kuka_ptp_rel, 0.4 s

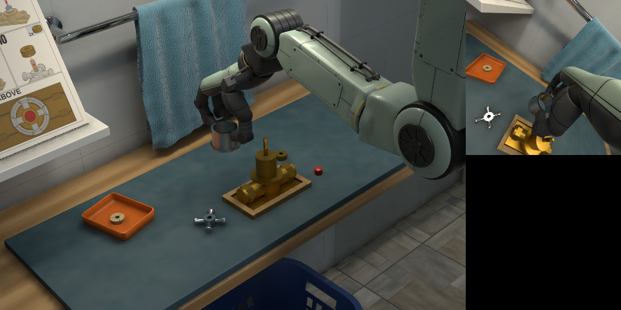R joints 26 -5 107 4 -64 -7, 513 -170 148, 1 0 -100, 94 -33 1, 26, tips 22 25 129, 22 87 130, 8 53 76, -13 51 68. Torso joints 786. Camera -98 792 814, 45 -72 -53, -87 -50 -6

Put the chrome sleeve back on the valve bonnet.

PTP_REL {A1 9.22, A2 -4.22, A3 9.25, A4 5.57, A5 -6.14, A6 -8.84}
GRIP(10.9)
